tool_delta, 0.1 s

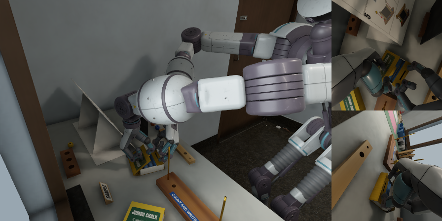R -26 577 694, -58 79 -21, 33 0 -94, 38, tips 21 18 143, 22 98 145, 8 54 93. L -70 557 650, 61 79 -8, 78 -62 -9, 12, tips 24 -36 133, 26 -82 135, 9 -55 93. Base. Camera 1400, 1 46 89, 100 -2 0

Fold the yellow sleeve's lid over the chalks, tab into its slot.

R503500492499501501501t506499501i500500500m500500501 L505480503507500500501t500500500i500500500m500500500 B500500500
